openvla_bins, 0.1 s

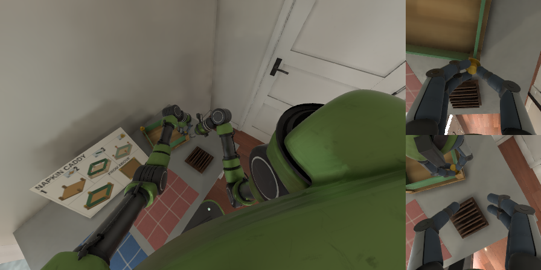R -22 -8 807, -20 22 96, 89 -38 27, 50, tips 0 -34 146, 12 33 147, -12 33 147. L -115 -21 911, -4 57 82, 77 -50 39, 7, tips 0 13 144, 12 -13 146, -12 -9 146. Base. Camera 1656, 0 -54 -84

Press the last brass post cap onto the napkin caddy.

128 128 128 128 128 128 102 128 128 128 128 128 128 128 128 128 128 129 129 128 128 128 0 128 128 128 128 128 128 128 128 128 128 128 128
